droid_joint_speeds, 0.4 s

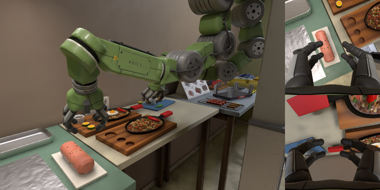R joints -46 -18 55 69 125 111 107, 444 61 93, 39 -6 -92, 17 99 1, 38, tips 18 -27 131, 18 27 130, -18 26 131, -18 -26 131. L joints 78 -16 72 49 85 -140 50, 285 552 150, 46 -21 -86, -43 -90 0, 49, tips 18 33 147, 18 -33 147, -18 -33 147, -18 33 146. Torso joints 826. Base. Camera -191 801 365, 67 -70 -23, -72 -69 1

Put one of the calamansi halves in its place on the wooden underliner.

[0.46, 0.15, -0.12, -0.06, -0.13, -0.04, 0.25, 0.70, 0.000, 0.000, 0.000, 0.000, 0.000, 0.000, 0.000, 0.000, 0.000, 0.000, 0.000, 0.000, 0.00, 0.00, 0.00, 0.00, 0.00, 0.00, 0.00, 0.61, 0.000, 0.000, 0.000, 0.000, 0.000, 0.000, 0.000, 0.000, 0.000, 0.000, 0.000, 0.000, 0.000, 0.000, 0.000, 0.000]
